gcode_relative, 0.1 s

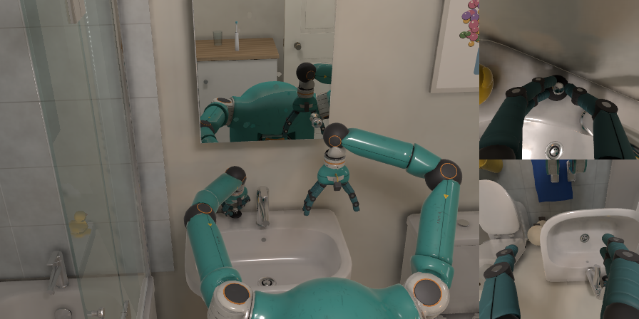R 434 -72 1106, 0 0 -100, 0 100 0, 126, tips 0 -75 146, 12 74 147, -12 74 147. L 799 198 879, 50 0 -86, 30 -94 18, 17, tips 0 17 145, 12 -12 147, -12 -22 146. Camera -907 247 1998, 88 -4 -47, -5 -100 -2

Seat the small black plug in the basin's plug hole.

T2 G91 G1 X-15.2 Y6.5 Z4.6 A0.0 B0.0 C0.0 S1.8
